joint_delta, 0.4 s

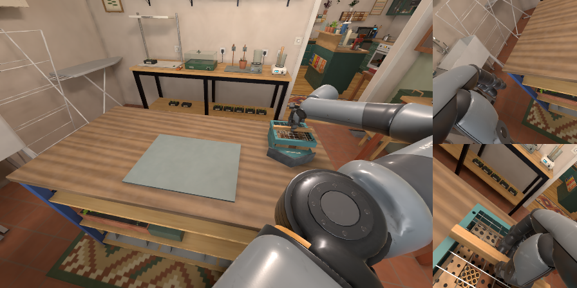R joints 95 137 -120 102 74 -41 45, 327 -730 129, 2 1 -100, 62 -79 0, 8, tips 16 35 123, 25 59 125, 6 60 124, -14 43 56. L joints 44 70 -9 125 68 -101 48, 535 283 308, 0 0 -100, -100 0 0, 96, tips 17 13 122, 29 -106 123, 6 -107 125, -18 -107 121. Torso joints 634. Base. Head -42 40. Camera 113 -37 540, 56 -52 -64, -67 -74 1

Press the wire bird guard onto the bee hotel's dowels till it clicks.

R495497496496487504516492t503522491i499487495m500491496r500500500 B500500500 E500500
